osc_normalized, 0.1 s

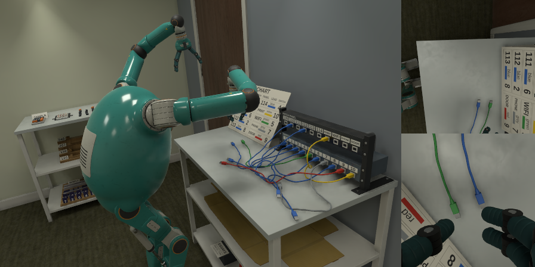R 521 -104 964, 1 5 -100, -78 63 3, 26, tips 0 -22 145, 12 21 146, -12 21 147. L 457 207 1234, 17 5 -98, 95 -27 15, 126, tips 0 75 145, 12 -74 147, -12 -74 147. Base. Camera -367 -1173 1413, 49 80 -35, 82 -56 -11

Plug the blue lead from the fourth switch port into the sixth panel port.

[-0.010, 0.054, -0.142, -0.012, -0.006, 0.132, 0.58, 0.000, 0.000, 0.000, 0.000, 0.000, 0.000, 0.000, 0.000, 0.000, 0.000, 0.000, 0.000, 0.000, 0.000, 0.000, -1.00, 0.000, 0.000, 0.000, 0.000, 0.000, 0.000, 0.000, 0.000, 0.000, 0.000, 0.000, 0.000]
